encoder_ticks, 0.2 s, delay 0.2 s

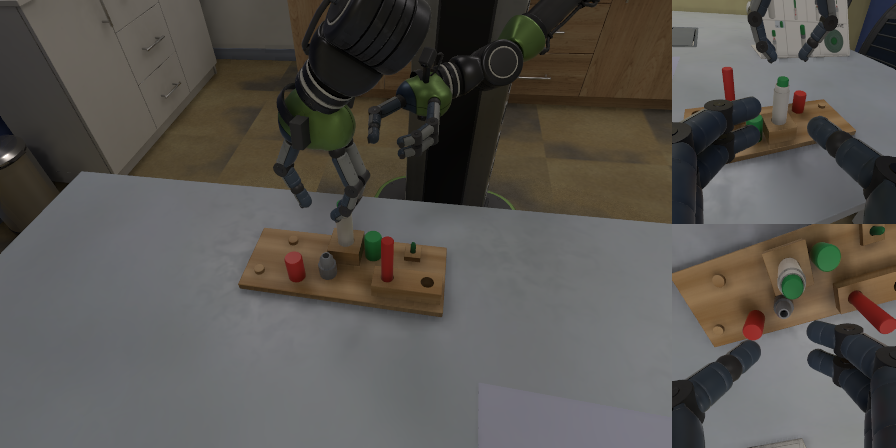R joints -26 34 51 -38 -98 -63, 621 -32 146, 10 1 -100, -1 100 1, 33, tips 0 -26 146, 12 25 146, -12 24 146. L joints -34 -19 82 140 -26 -49, 452 1 137, 97 -17 -16, -17 -98 0, 34, tips 0 26 145, 12 -25 146, -12 -25 146. Torso joints 738. Base. Camera 978 182 520, -62 -34 -71, -41 91 -8
1747,2430,2631,1620,932,1334,33,0,-26,146,12,25,146,-12,24,146,1659,1831,2978,3644,1756,1487,34,0,26,145,12,-25,146,-12,-25,146,738,0,0,2048

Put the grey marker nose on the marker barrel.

1749,2462,2574,1623,925,1402,33,0,-26,146,12,25,146,-12,25,146,1659,1830,2980,3642,1757,1489,34,0,26,145,12,-25,146,-12,-25,146,738,0,0,2048
